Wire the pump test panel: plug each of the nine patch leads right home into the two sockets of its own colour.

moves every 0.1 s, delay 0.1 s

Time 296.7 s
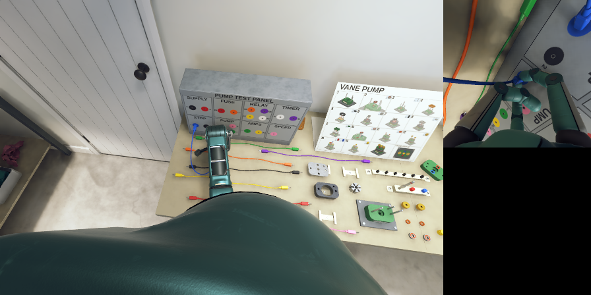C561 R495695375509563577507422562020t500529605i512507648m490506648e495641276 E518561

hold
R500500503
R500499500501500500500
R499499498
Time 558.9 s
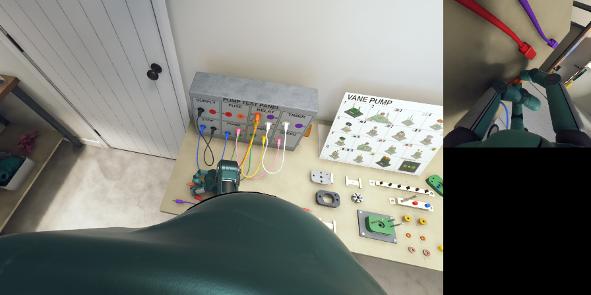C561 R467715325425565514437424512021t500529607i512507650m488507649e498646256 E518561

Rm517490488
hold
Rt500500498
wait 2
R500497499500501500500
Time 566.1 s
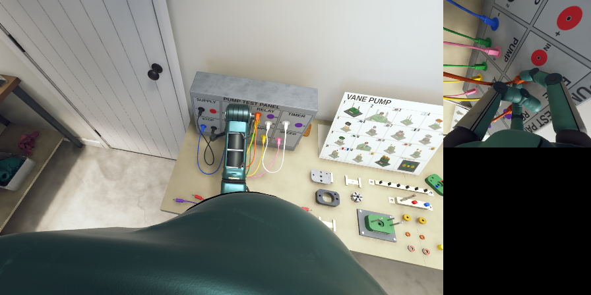C560 R514668374517562576513422561020t500529605i512507648m490506647e501640280 E518561

Rt500500498
hold
hold
hold
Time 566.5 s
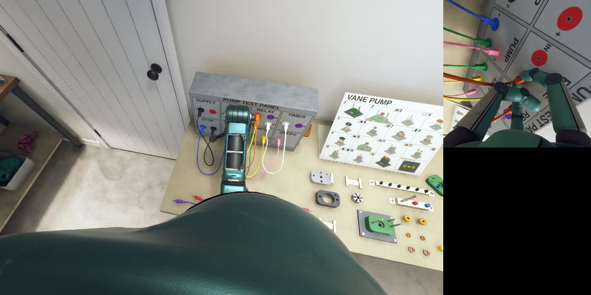C561 R513668372517562576513422561020t500529605i512507648m490506647e500640277 E518561

R501500502501501500500
R501500499
R501500499
hold
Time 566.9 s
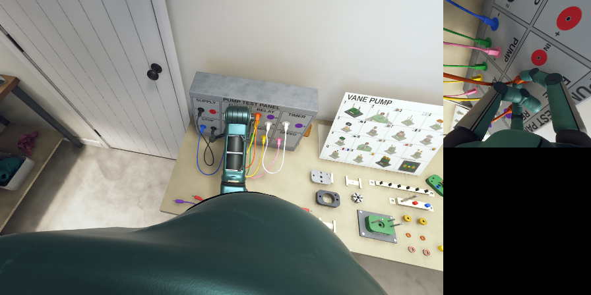C561 R513668371517562577514421560020t500529604i512507649m490506647e500641276 E518561

hold
Rt500500502i499499497m500500497
R501500499500500500500t500499500i509505498m491505498
Rt500500499
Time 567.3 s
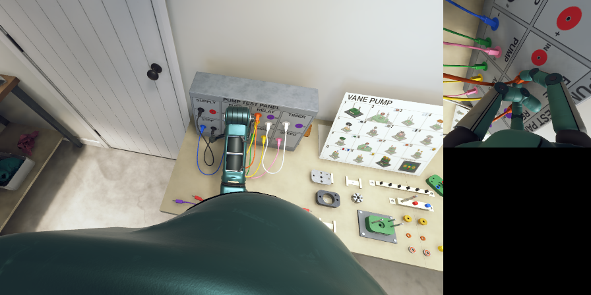C561 R513668371517562577514421560021t500529605i513507649m489506647e500641276 E518561

Rt500500499i509505498m491505498
Ri507504502m491505502
R499500500t500500501i501501504m497502505
Ri496498503m502499503
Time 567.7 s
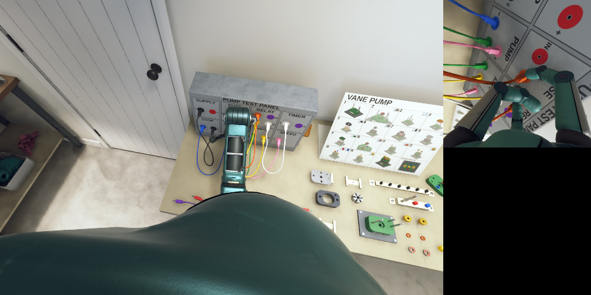C561 R513667371517562577514421560036t500529604i523513647m479512645e500641276 E518561

Rt500500502i496498503m504498503
Ri498499502m501499503
Ri500500502
Rm500500502
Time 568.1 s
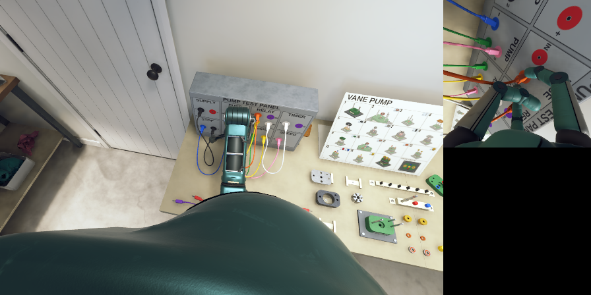C561 R513668371517562577514421560035t500529606i521512652m480512651e500641276 E518561

hold
hold
R499498497
R499496492
R499493483501501500500
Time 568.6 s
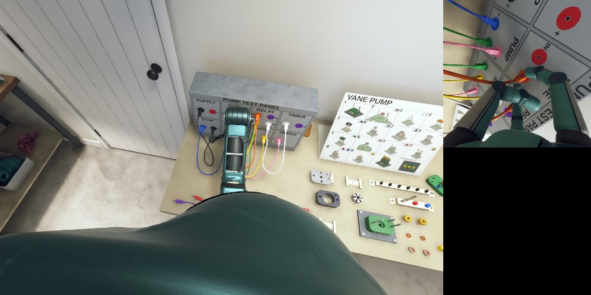C561 R513667370517562577514421560034t500529607i521512652m480512652e500641275 E518561

R500490475502502500500
R501491464502504499500
R503493456502507499500
R508499453503510499500
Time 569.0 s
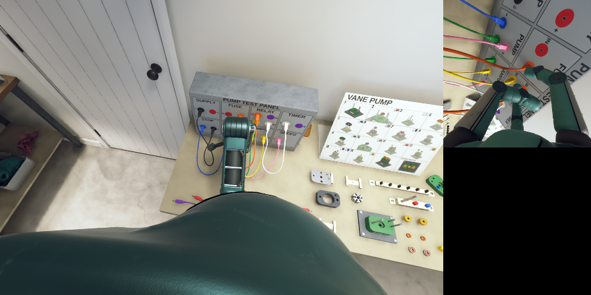C561 R513664358521560577515420558035t500529606i521512652m480512652e499644267 E518561

R514505453503513499500
R519511456501515499500
R522516459500517500500
R526520463499519500500
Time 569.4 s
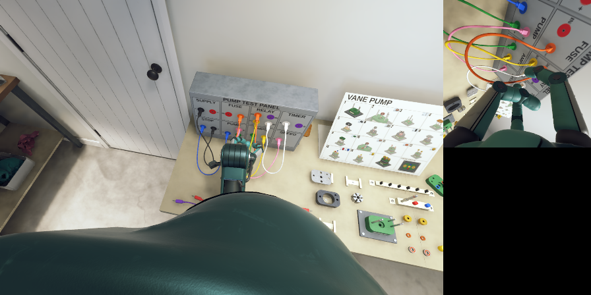C561 R519666340536557574525418552034t500529607i521512652m480512652e498647249 E518561

R529523465499520500500
R532524468499519501500
R533525469499519501500
R535526471499519501500
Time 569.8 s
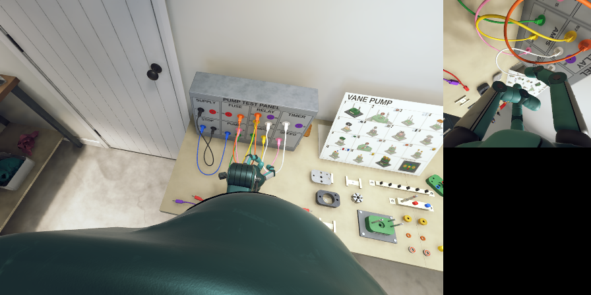C561 R532675325553559561539419544035t500529606i521512652m480512652e496647236 E518561

R537527472498519501500
R539527473498518501500
R539527475499517501500
R540527475499515502500
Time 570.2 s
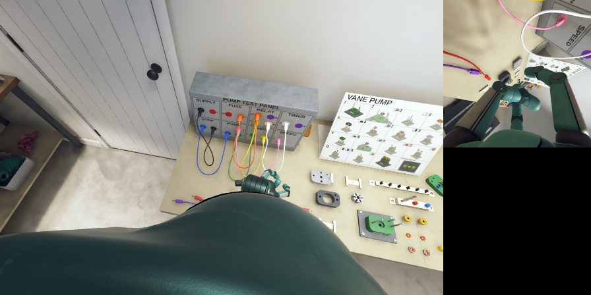C561 R548687312566561544551421534034t500529607i521512652m480512652e493646233 E518561

R540527476499513502500
R540527477499512502500
R538527479499511501500
R532524483499510501500
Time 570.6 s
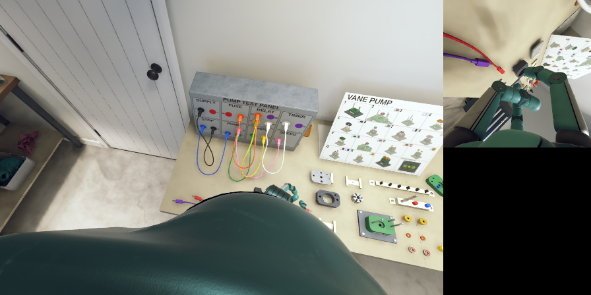C561 R564698302571563530558422524035t500529606i521512652m480512652e492647236 E518561

R524520487499508501500
R514515492
R507511496500502500500
R502507498
